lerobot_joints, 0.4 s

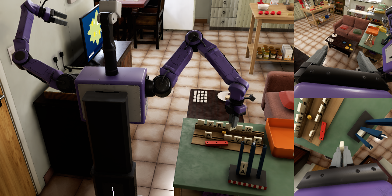R joints 137 27 -103 119 77 -74 112, 6 -608 271, 0 0 -100, -81 -59 -1, 10. L joints 148 71 70 70 117 110 -90, 480 378 652, 36 -82 -43, -93 -34 -13, 94. Torso joints 820. Base. Camera -1214 -348 1148, 85 12 -52, 12 -99 -3
{"right_j1.pos": 136.8, "right_j2.pos": 27.3, "right_j3.pos": -103.3, "right_j4.pos": 118.7, "right_j5.pos": 77.4, "right_j6.pos": -74.3, "right_j7.pos": 112.2, "right_grip.pos": 11, "left_j1.pos": 147.5, "left_j2.pos": 70.7, "left_j3.pos": 69.6, "left_j4.pos": 70.2, "left_j5.pos": 116.6, "left_j6.pos": 110.0, "left_j7.pos": -90.5, "left_grip.pos": 100, "t1.pos": 820.3, "forward.pos": 0.0, "left.pos": 0.0, "turn_left.pos": 0.0}

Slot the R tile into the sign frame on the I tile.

{"right_j1.pos": 142.8, "right_j2.pos": 42.4, "right_j3.pos": -115.2, "right_j4.pos": 100.9, "right_j5.pos": 79.4, "right_j6.pos": -83.5, "right_j7.pos": 152.6, "right_grip.pos": 0, "left_j1.pos": 147.6, "left_j2.pos": 70.6, "left_j3.pos": 69.6, "left_j4.pos": 70.1, "left_j5.pos": 116.6, "left_j6.pos": 110.0, "left_j7.pos": -90.5, "left_grip.pos": 100, "t1.pos": 819.6, "forward.pos": 0.0, "left.pos": 0.0, "turn_left.pos": 0.0}
